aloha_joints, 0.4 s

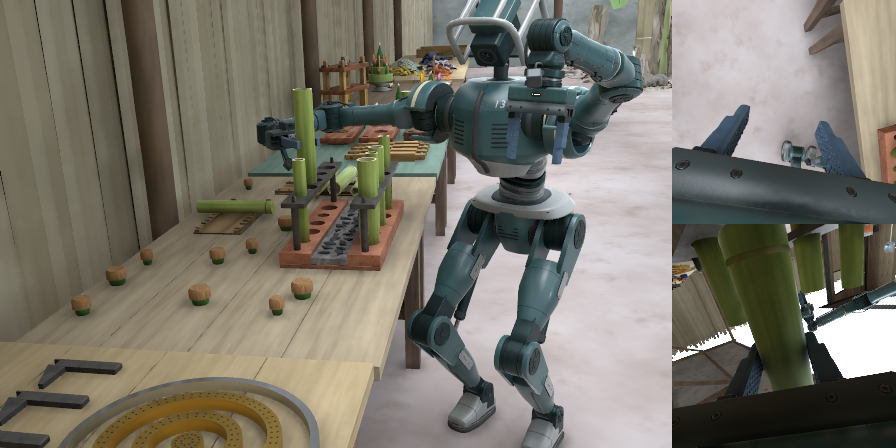R joints 71 77 -70 87 -5 65 -89, 491 -292 1019, 26 97 -1, -97 26 0, 47. L joints 124 38 -110 48 -72 99 10, 585 378 1074, 18 -1 -98, 3 -100 2, 77. Torso joints 264. Base. Camera 1745 952 1350, -70 -65 -30, -67 74 -5
[2.163, 0.660, -1.925, 0.836, -1.254, 1.720, 0.172, 0.70, 1.239, 1.336, -1.226, 1.527, -0.093, 1.132, -1.551, 0.43, 0.264, 0.000, 0.000, 0.000]

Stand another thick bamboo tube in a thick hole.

[2.161, 0.656, -1.925, 0.830, -1.254, 1.720, 0.171, 0.70, 1.132, 1.318, -1.242, 1.495, -0.060, 1.146, -1.691, 0.34, 0.264, 0.000, 0.000, 0.000]
